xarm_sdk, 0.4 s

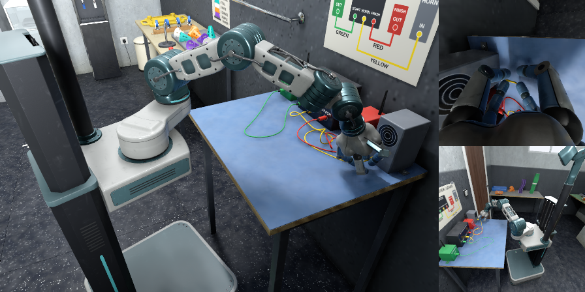R 562 -399 41, 49 -12 -87, -41 84 -35, 23, tips 0 -16 158, 26 0 158, 0 26 158, -21 0 159. Base. Camera -185 -718 614, 47 66 -58, 80 -60 -4
arm.set_servo_cartesian([561.5, -399.3, 40.6, -157.8, 20.9, -145.6])
arm.set_gripper_position(124)
arm.move_thumb(0.0, -16.2, 157.7)
arm.move_index(26.2, 0.0, 157.6)
arm.move_middle(0.0, 26.2, 157.6)
arm.move_ring(-20.9, 0.0, 158.9)
base.move(0.0, 0.0, 0.0)

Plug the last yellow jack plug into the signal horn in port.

arm.set_servo_cartesian([565.0, -401.0, 40.5, -157.8, 20.9, -145.6])
arm.set_gripper_position(117)
arm.move_thumb(0.0, -14.9, 156.7)
arm.move_index(26.0, 0.0, 157.6)
arm.move_middle(0.0, 26.4, 156.8)
arm.move_ring(-15.9, 0.0, 157.8)
base.move(0.1, 0.0, 0.0)
